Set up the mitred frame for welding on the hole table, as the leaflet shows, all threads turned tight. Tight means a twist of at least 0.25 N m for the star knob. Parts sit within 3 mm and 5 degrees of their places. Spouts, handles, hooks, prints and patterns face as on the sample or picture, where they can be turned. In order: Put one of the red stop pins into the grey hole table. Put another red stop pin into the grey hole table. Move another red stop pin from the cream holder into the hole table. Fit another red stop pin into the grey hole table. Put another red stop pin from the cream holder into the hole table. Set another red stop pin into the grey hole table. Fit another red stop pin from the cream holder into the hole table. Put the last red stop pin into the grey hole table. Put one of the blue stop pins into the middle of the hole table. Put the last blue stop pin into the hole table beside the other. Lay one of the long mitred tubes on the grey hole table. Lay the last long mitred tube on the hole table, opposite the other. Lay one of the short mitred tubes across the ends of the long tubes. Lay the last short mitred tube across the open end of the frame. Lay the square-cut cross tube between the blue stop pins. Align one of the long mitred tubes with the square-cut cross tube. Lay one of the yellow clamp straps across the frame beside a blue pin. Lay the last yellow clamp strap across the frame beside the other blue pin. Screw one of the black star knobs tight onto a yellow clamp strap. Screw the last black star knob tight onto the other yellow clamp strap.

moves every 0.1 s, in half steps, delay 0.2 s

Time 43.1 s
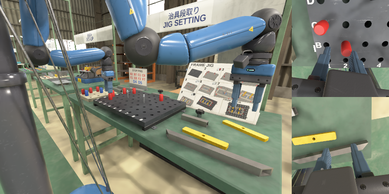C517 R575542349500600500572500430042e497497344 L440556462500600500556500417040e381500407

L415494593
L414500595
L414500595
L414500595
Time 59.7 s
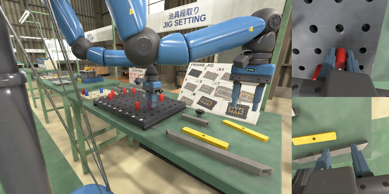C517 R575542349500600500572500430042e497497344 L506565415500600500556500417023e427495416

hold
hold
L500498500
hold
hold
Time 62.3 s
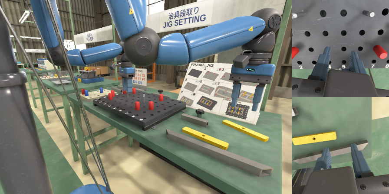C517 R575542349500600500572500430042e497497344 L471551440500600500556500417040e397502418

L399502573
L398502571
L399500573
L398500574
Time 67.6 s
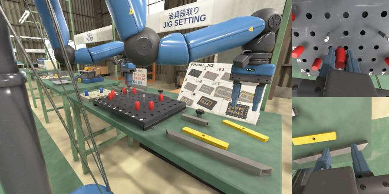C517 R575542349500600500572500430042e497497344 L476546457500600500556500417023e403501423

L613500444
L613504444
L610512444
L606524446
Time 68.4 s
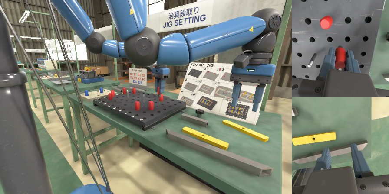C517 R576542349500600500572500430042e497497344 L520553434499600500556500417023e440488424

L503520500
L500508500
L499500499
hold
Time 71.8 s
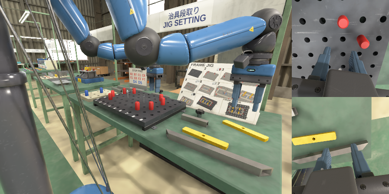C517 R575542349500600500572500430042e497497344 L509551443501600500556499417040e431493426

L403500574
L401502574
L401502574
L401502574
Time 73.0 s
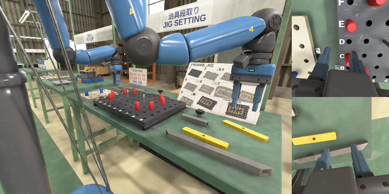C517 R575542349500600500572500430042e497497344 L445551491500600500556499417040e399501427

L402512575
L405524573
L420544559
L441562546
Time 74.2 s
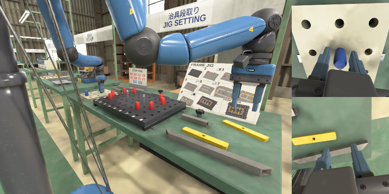C517 R575542349500600500572500430042e497497344 L411571517500600500556500417040e396499440

L500500500500500500460
hold
hold
hold
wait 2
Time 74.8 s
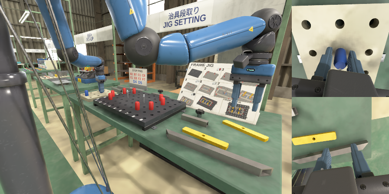C517 R575542349500600500572500430042e497497344 L411571518500600500556501417026e396499440

L499492499
L499478499
L501456499
L503432497
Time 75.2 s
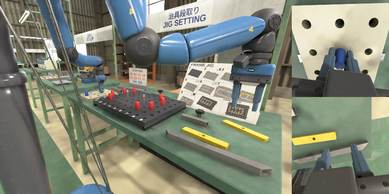C517 R575542349500600500572500430042e497497344 L411570517500600500556501417023e396499440

L512412490
L529400475
L551410454
L573432437
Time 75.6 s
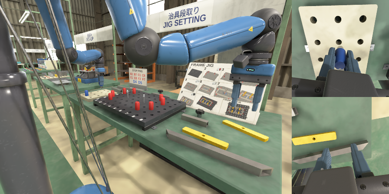C517 R575542349500600500572500430042e497497344 L413554516500600501556501417023e396499438

L587458425
L593480418
L595494416
L595498416
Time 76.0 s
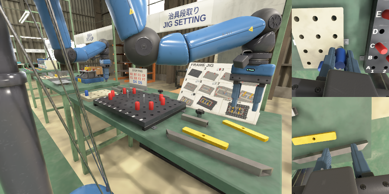C517 R575542349500600500572500430042e497497344 L429541502499600501556501417023e398500431

L595500416
L595500416
L595504416
L596506418
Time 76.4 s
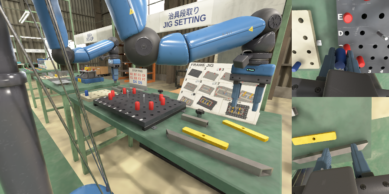C517 R575542349500600500572500430042e497497344 L449541484499600501556501417023e399501425

L595520419
L589540422
L571558435
L547568459497500497500
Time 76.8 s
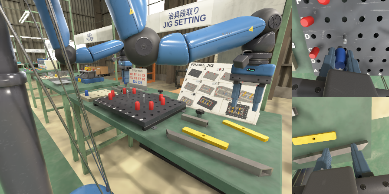C517 R575542349500600500572500430042e497497344 L470544466499600501556501417023e403501424

L525564477
L510548490
L503528497
hold
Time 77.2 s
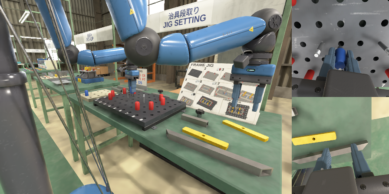C517 R575542349500600500572500430042e497497344 L479558458500600500556500417023e406500424

hold
hold
L500502500
L500506503
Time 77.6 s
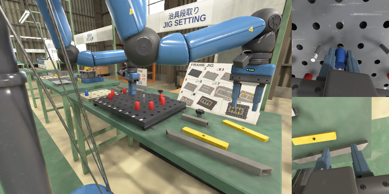C517 R575542349500600500572500430042e497497344 L479560458500600500556499417023e406500424

L500510503
L500514500
L500518500
L500520500
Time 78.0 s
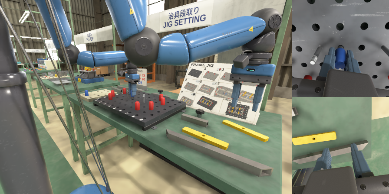C517 R575542349500600500572500430042e497497344 L479562459500600499556499417023e407500424

L500518500
L499514499
L500508500
hold
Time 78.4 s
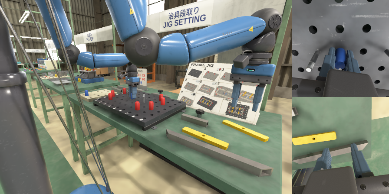C517 R575542349500600500572500430042e497497344 L479566458500600499556499417023e407500424

hold
hold
L500500500
hold
hold
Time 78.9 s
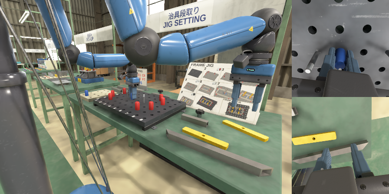C517 R575542349500600500572500430042e497497344 L479567458500600500556500417023e407500424

hold
L500498500
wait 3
L500498500500500500517
L500500500
hold
hold
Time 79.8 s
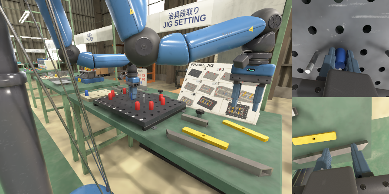C517 R575542349500600500572500430042e497497344 L479567459500600499556499417023e407500424

hold
L499492499
L499480499
L496458502
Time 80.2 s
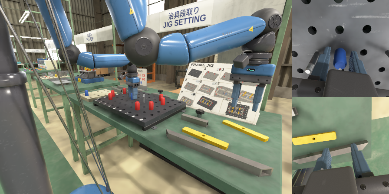C517 R575542349500600500572500430042e497497344 L479567459500600499556500417040e407500424

L487434505
L464430515
L433442528
L408460537
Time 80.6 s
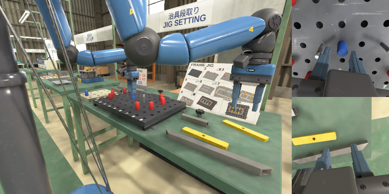C517 R575542349500600500572500430042e497497344 L477556459501600500556499417040e406500424

L394476543
L388490546
L387498548
L387500548
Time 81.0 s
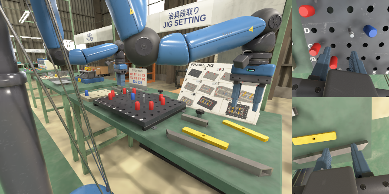C517 R575542349500600500572500430042e497497344 L457548468501600499556499417040e396502420

L388502546
L388502546
L387502548503500503500
L386502546
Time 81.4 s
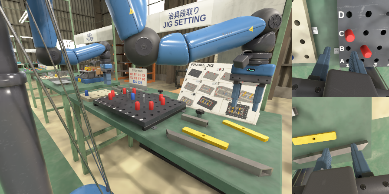C517 R575542349500600500572500430042e497497344 L433548478501600499556499417040e389502413

L388504546
L388514546
L391528546
L409550538
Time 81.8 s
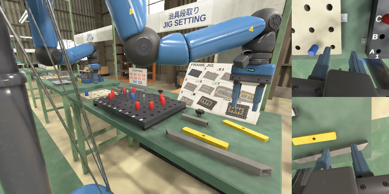C517 R575542349500600500572500430042e497497344 L408548488501600500556500417040e390501411

L433572528
L457576517
L480566506
L496550502
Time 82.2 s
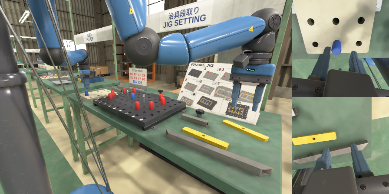C517 R575542349500600500572500430042e497497344 L391560495500600500556500417040e392502415

L500536500
L500522500
L500510500
hold
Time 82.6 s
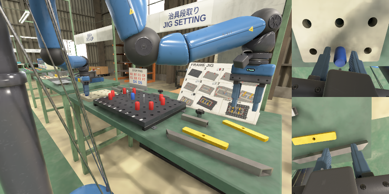C517 R575542349500600500572500430042e497497344 L390571496500600500556500417040e392502417

hold
L500500500500500500460
hold
L500498500
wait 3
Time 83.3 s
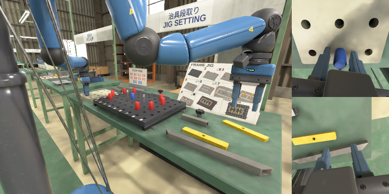C517 R575542349500600500572500430042e497497344 L390571496500600500556500417040e392502417

hold
L500492500
L500478500
L501454499
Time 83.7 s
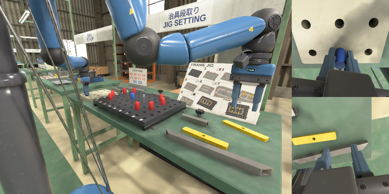C517 R575542349500600500572500430042e497497344 L390571496500600500556500417023e392502417

L504434498
L521420489
L549414477
L575428464
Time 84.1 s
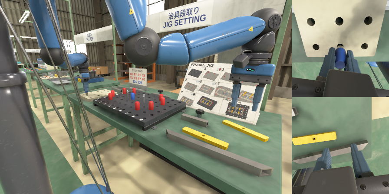C517 R575542349500600500572500430042e497497344 L390562496500600501556501417023e392502416

L596452453
L609476448
L611490448
L611498448
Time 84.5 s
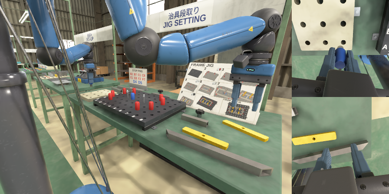C517 R575542349500600500572500430042e497497344 L405547489499600501556501417023e391501411

L613500447
L613500447
L613502447
L613502447
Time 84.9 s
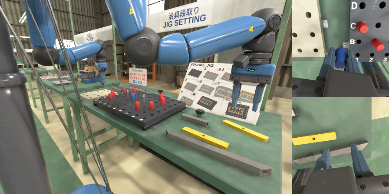C517 R575542349500600500572500430042e497497344 L430546477499600501556501417023e388501411

L613500447
L613500447
L613502447
L613510447
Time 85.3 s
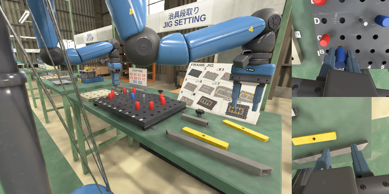C517 R575542349500600500572500430042e497497344 L454546466499600501556501417023e392502417

L610522450499498499500
L592538457
L567550469
L539550482
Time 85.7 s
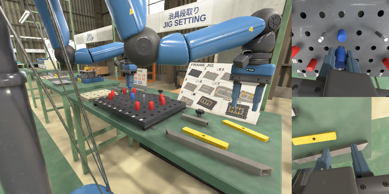C517 R575542349500600500572500430042e497497344 L478548454499600500556501417023e406500423

L517540491
L503524497
L500508500
hold
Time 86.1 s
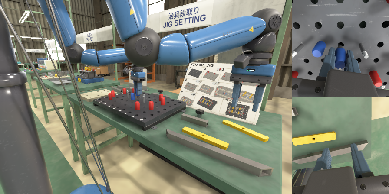C517 R576542349500600500572500430042e497497344 L488559450499600500557500418023e412499424

hold
L500502500
L500506500
L500512500
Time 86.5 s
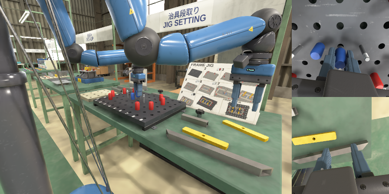C517 R575542349500600500572500430042e497497344 L488560450500600500557500418023e412499424

L500514500
L500516500
L500518500
L500518500
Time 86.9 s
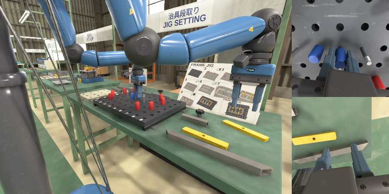C517 R575542349500600500572500430042e497497344 L488563450500600500557500418023e413499424

L500516500
L500508500
hold
hold
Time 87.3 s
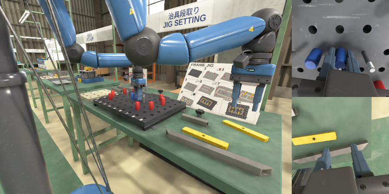C517 R575542349500600500572500430042e497497344 L488567450500600500557500418023e413499424

hold
L500500500
hold
hold
hold
L500498500
hold
hold
hold
L500500500500500500517
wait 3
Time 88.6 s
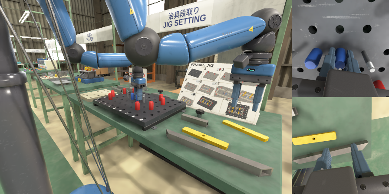C517 R575542349500600500572500430042e497497344 L488567450500600500557500418023e413499424

hold
hold
R497500497500504500500 L500496500
R492500485500514500500 L499484499
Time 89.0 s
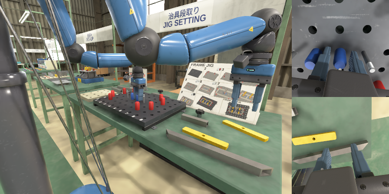C517 R575542349500600500572500430042e497497344 L488567450500600500557500418040e413499424

R485500469500530500500 L497470500
R474500449500554500500 L489456503
R467502430500572500500 L473448511500498500500
R463504422500582500500 L441452527500492500500
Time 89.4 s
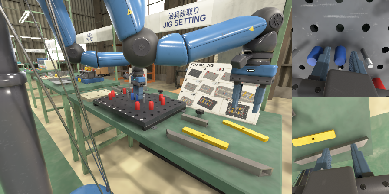C517 R574542346500600500563500422042e495498343 L488563450500600500557500418040e412499424

R462504423500582500500 L411462543500488500500
R462502423500582500500 L393474550500486500500
R462502423499582501500 L386482555500486500500
R463502422499582501500 L384486556500486500500
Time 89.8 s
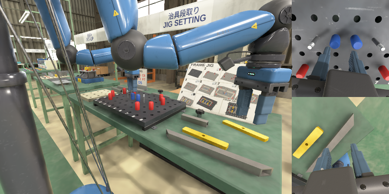C517 R566543329500600501509501400042e488500339 L476553455500600500561500421040e403501422

R466504428497576500500 L384488556501484501500
R476504447497558500500 L384490556500484503500
R485502467500538500500 L384490556500486503500
R492500485500516500500 L384488556501486501500
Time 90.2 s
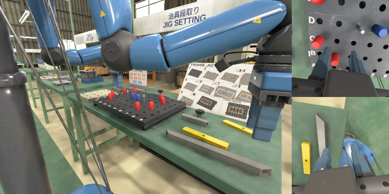C517 R558543313500600500450500413042e484500337 L451549467501600500569499428040e391502416

R498500496499504501500 L383488558501486501500
L383488558501484501500
L384490556500484503500
L384490556500486503500
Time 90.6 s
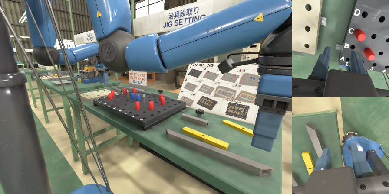C517 R556544308500600500436500423042e483500336 L426547480501600500576499436040e388501410

L384488556500486503500
L390488553501486501500
L402490546501488501500
L430494533500490503500
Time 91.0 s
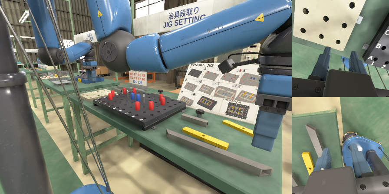C517 R556544308499600500436500423042e483500336 L401544491501600499583499445040e392502414

L458496521500494503500
L480498509
hold
hold
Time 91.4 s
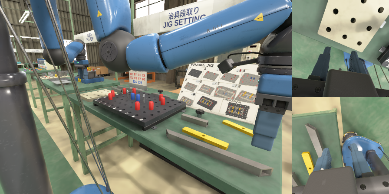C517 R556544308500600500436500423042e483500336 L386543499501600500587499451040e392502421

hold
B501501500
B505508500
R499498501 B513521501
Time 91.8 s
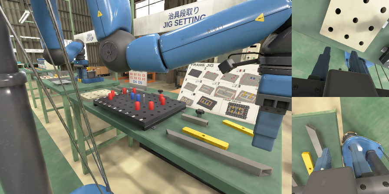C517 R556544308500600500436500423042e483500336 L385542499500600500587500451040e392502422

B522534501
R496494513499500499500 B528542501
B529545502
L498506511 B528543502
